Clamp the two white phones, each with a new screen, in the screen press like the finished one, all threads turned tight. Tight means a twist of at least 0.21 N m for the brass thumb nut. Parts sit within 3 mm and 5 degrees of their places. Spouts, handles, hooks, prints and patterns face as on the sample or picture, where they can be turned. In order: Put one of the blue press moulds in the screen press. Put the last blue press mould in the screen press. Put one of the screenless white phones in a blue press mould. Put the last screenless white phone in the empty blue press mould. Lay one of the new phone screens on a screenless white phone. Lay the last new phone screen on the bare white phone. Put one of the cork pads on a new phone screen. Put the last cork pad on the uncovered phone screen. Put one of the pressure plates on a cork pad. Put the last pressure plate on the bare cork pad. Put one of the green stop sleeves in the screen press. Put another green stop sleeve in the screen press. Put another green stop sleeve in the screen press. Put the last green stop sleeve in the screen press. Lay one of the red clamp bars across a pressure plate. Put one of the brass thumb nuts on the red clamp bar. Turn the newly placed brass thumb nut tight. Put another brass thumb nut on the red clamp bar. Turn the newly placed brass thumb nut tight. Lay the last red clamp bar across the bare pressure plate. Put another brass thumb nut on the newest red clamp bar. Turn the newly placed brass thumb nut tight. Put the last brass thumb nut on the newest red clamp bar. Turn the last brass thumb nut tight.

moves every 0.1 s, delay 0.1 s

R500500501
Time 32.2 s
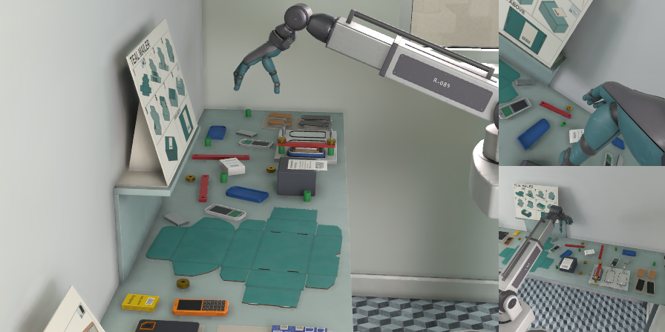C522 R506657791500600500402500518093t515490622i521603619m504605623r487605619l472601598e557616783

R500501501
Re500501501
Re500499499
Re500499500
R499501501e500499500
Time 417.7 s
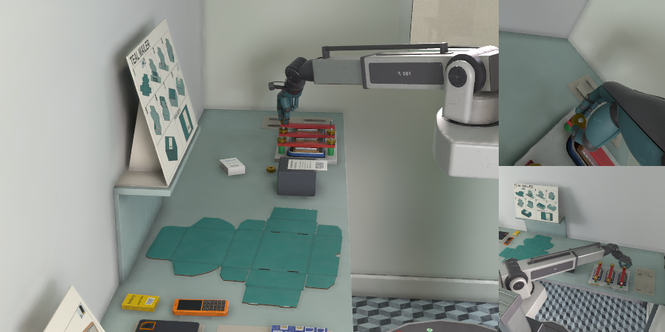C522 R531720912500600500478500598021t516530621i523565622m506567622r491531576l482531568e557665868

Rt501516495i500494499m500492498r500500498l501500500
Rt503528489i499487497m499486495r500499496l502499496
Rt503528488
Rt503529487i498487496m499485494r500499496l502499496
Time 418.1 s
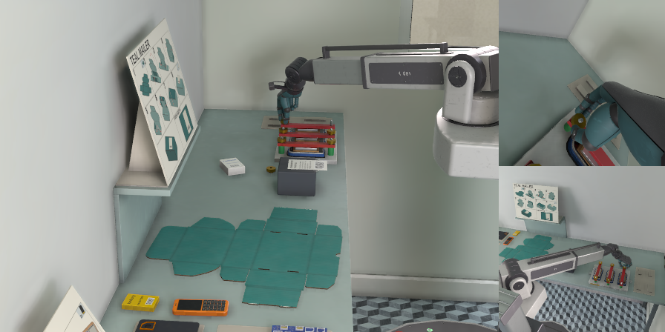C522 R531720912500600500478500598020t516530621i524564622m506566622r492531575l482531568e557665868

Rt503528488r500499496l501499496
Rr500499496
Ri498488497r500499496l501500496
Rr500499496
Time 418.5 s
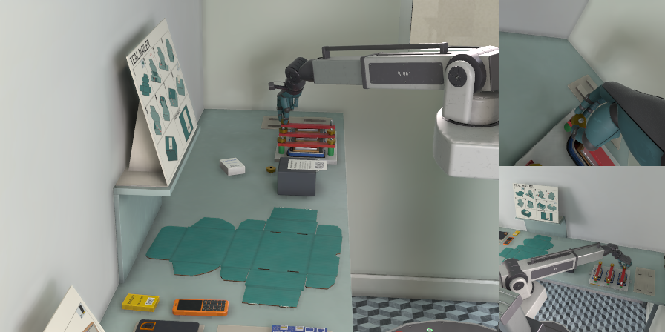C522 R531719912499600500478500598019t515530621i524563622m505566622r492529571l483530562e557665868

R500500501500502500500
R500500501500515500500r500499496l500500498
R500501501500530499500
R500501501500539499500
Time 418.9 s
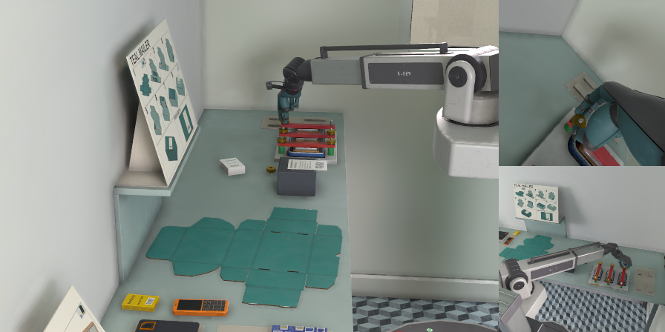C522 R531719912499600500492500600020t513530621i524562622m506567622r492528567l483530559e555665868

R501500501500542499500t507529487m500483493r499500497l500501499
R501500501500542499500
R502500501500541499500t514528488
R503500501499533499500t518528488r500501498
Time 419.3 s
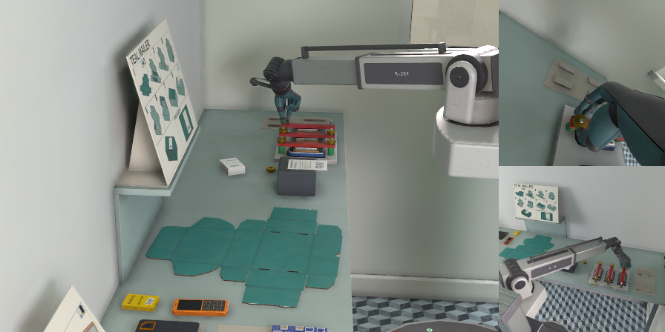C522 R531720913499600500553500585018t504531620i525562622m507567622r492528565l483531557e537666870

R501500501499523499500
R500500501500516499500t521529487i497488496
R499500501500515499500
R498500501500515500500t523529486i496486495m499486494
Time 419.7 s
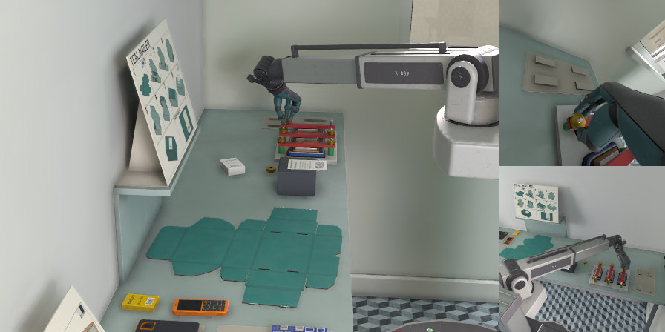C522 R531720913500600500572500569017t504532620i525563623m507564622r492529564l483531557e533666874

R498500502500515500500
R496500503500514500500t523529486i497483495m499490496
R496500503499514500500
R496501504500514500500t512525489i498486496
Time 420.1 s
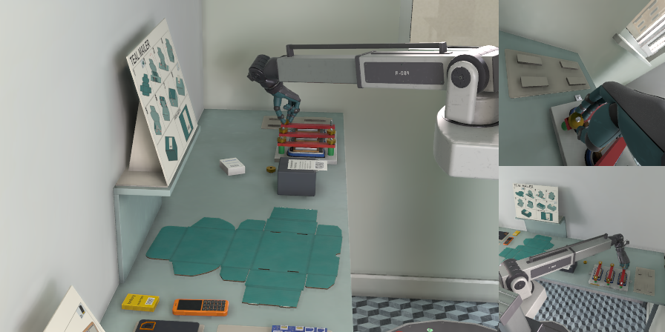C522 R532719912500600499586500551015t506533619i524565623m506562621r492529564l483531557e528666878

R497501504500514500500
R497501504500514500500t512524490m500488495
R497502503500514500500
R497502502500509500500t514522492i498483496m499485494
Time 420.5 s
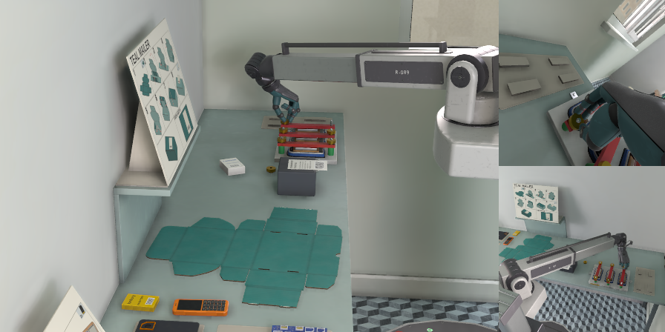C522 R532719913500600500594500533010t503539617i524563622m506563622r492529564l483531557e525666883

hold
hold
Rt516522490m500484493
R499501500500500500500
hold
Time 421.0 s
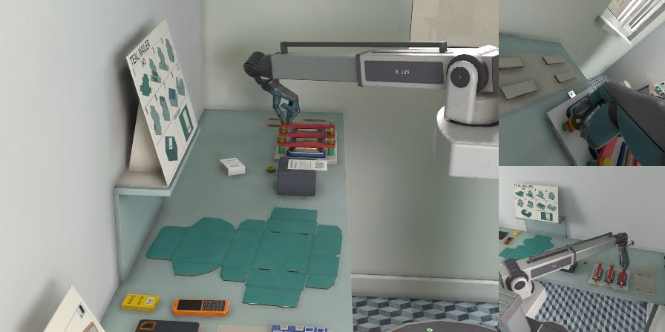C522 R532719913500600499595501530008t502539618i525562623m505562622r492529564l483531557e524665884

R498501501
Rm500490495
hold
R497503501t513518493i497490497m500494497r500500501l500500502
R496503501t512502499i498501499m501505500r499501505l500500506
R495504502t509486502i500512500m501515502r499501506l500501508
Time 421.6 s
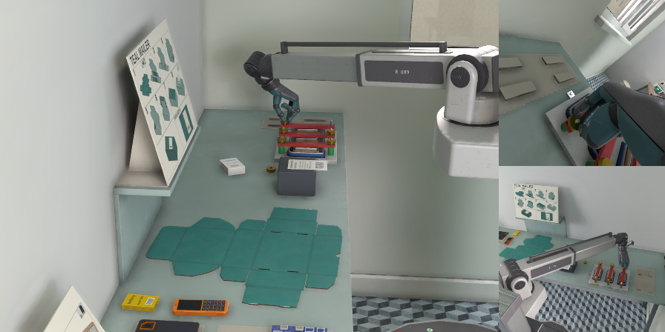C522 R532719912500600499595500530006t503538619i525561623m505558620r492529564l483531557e524665884

R496504502t508481503i499513500m501517502r499502511l500501508
Rt510478504i499512500m501517503
Rt511479504i499505500m501507501r500501506
Rt506492501i500501500m501501500r500501503l500501505
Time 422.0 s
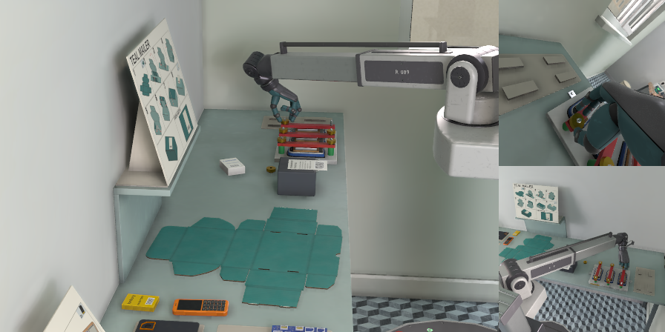C522 R531719913500600499595501530040t513521621i524576623m506576623r491531576l482532566e524666884

Rt501501500i500499500m500498500
hold
Rt498504500
R499499500l500500501
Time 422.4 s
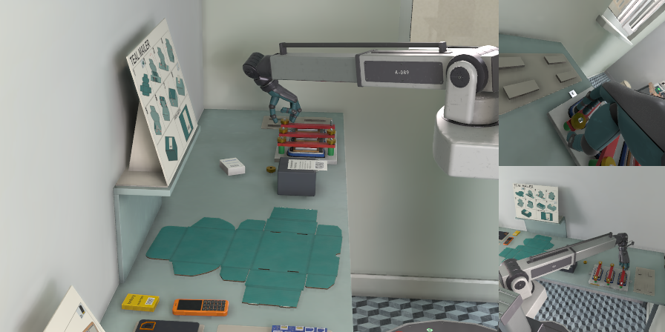C522 R531720913500600499595501530043t516518622i524576623m506575623r491531579l482532570e524666884

hold
hold
R500500499
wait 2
R500500500501479500500t500502500i500499500m500498500
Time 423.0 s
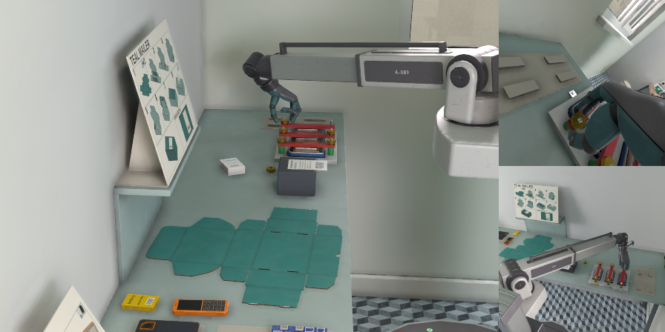C522 R531719913500600499595501530041t515520622i524576623m506575623r491532579l482532570e524666884

R500501500501458500500t500503499r500500499
R500500498501447500500t501513497i500495499m500493498r500499497l501500498
R500500499501446500500t500501500i500499500m500499500r500500499l500500501
R500499499501446500500t500506499i500497500m500496499r500500498l501500500
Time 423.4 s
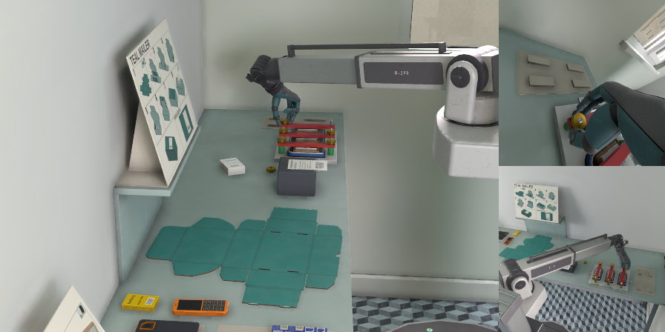C522 R531720913500600500564500577030t516526621i524573622m506571622r491531578l482532569e536666871

R499499499500446500500t499494502i500501501m500503501r500500501l500500502
R499499499500447501500t499496501
R500500499500447501500
R501500499500447501500r500500499
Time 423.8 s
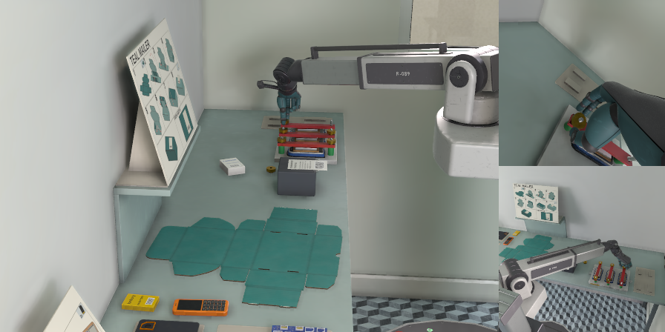C522 R531720912501600499493501600035t515523622i524573623m506573623r491531579l482532570e555665868

R501500500500448501500
R501499500500449502500
R500499500500449502500
R500499501500449501500
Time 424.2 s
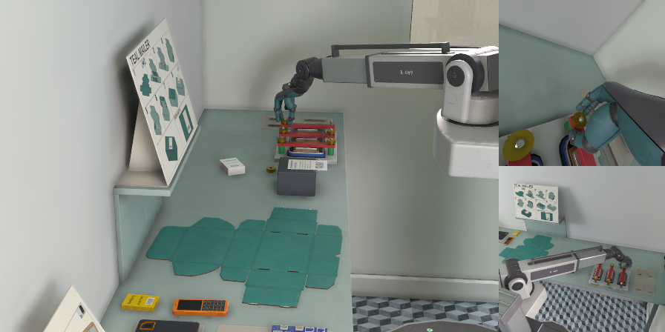C522 R531720912501600500434501575036t515522622i524573623m506573623r491531579l482532570e566665874

R500499501500447501500
R500499501499446501500
R500499500499448501500t500501500i500496500m500499500
R500499501499463501500t500505500i500493500m500496500
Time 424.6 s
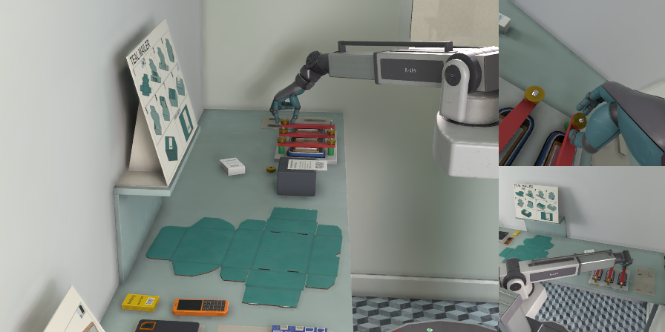C522 R532720912501600501400501502036t515522622i524573623m506573623r491531578l482532570e571665896

Ri500492500m500495500
Rt500505500i500492500m500495500
Rt500504500i500492499m500495500
R499500500t500504500i500497500m500495500
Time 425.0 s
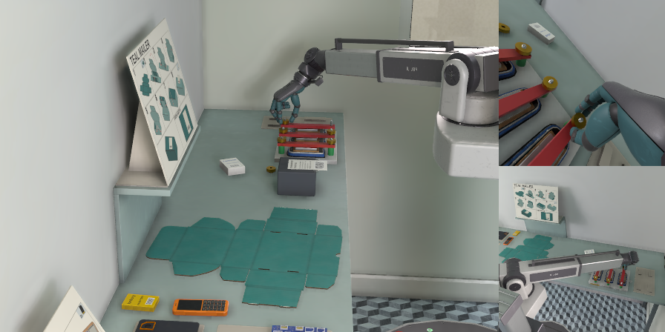C522 R532719912500600501402500479026t515527622i524566623m506569623r491531578l482532570e570665900

Rt500504500m500500499
Rt501509497i499494499m500496498r500500498l500500499
R500500500500499500500t502520493i498488497m500490496r500499496l501500497
Rt503526489i497483496m499485495l502499496
R499500500500500500500r500499496l502499496
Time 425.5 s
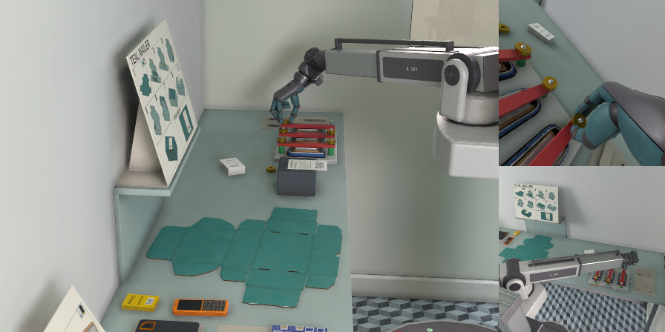C522 R532720912500600500402500478021t515530622i524564623m506567623r491531577l482532569e570666900

Rt503528488i497482495m499484494r500499496l502499496
Rt503530487r500499496l501499496
Rt504530486r500499496l501499496
Rr500499496l501499496
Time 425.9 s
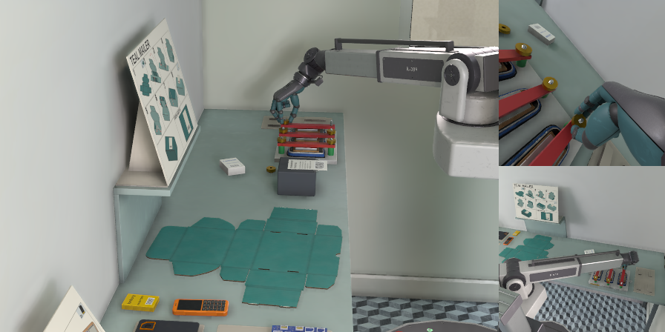C522 R532720912500600500402500478019t515530622i524562623m506566623r492530573l484530564e570666900

R500500500500501500500r500499496l501500497
R499500500500514500500r500499496
R499500500500530500500r500499496l500501499
R499500501501540500500
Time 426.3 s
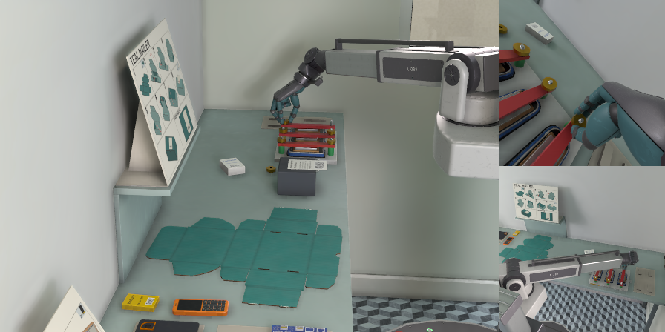C522 R532720912500600500401500485019t514530622i524561623m506566623r492529569l484530559e571666899

R499500502501543500500i497486496m499483493r500500496l500501499
R499500502501544500500t511530486l500501499
R499500502501543500500t515530486r500500497
R499500501500498500500t519530487m500481492r500500497
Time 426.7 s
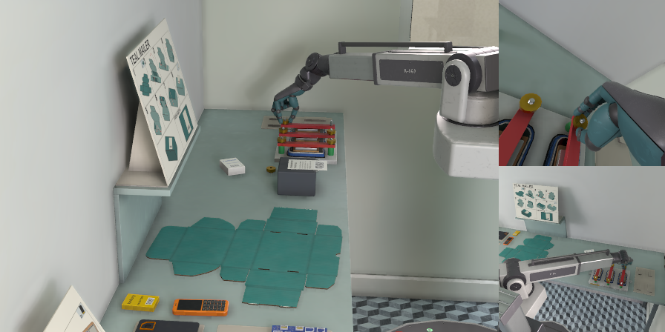C522 R531720911500600500409500542017t504531620i525558622m506567623r492528566l483531557e571665883

Rt523530487i497491497
R501500502
Rt520531485i496488496
hold
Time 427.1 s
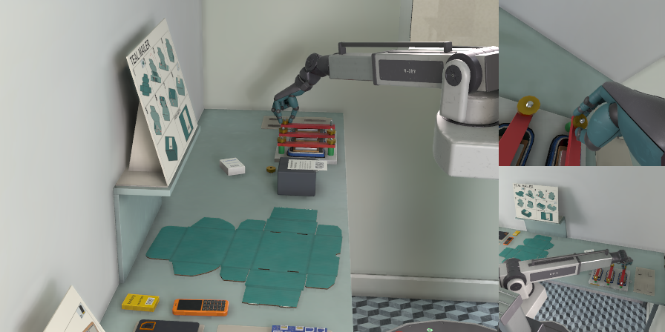C522 R531720911500600500408500540017t507530621i525558622m507567623r492528565l483531557e572665883

Rt516529487i496488496m498482492
Rt509513496i498494498m499492497r500500499
Rt500499500i500499500m501500500r500500501l500500501
R499500501i500501500m501500500r499500500l500499500
Rt501499500m501500500r500500499l501500500
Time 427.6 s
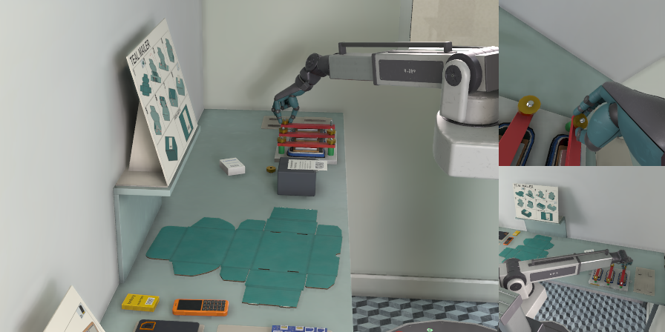C522 R531720911500600500408500540021t506529621i526560622m507569624r492528565l483531557e572665883

Rt501499500i499501500m500501500r500500499l500500499
Rt501498500i499501500m500502500l500501500
Rt503495500i499506501m500505499r500500502l500500502
Rt506493500i500512500m500507499r500501506l500501505
Rt506492500i498516499m500509499l500500507
Rt505495501i498512499m499506500l500500510
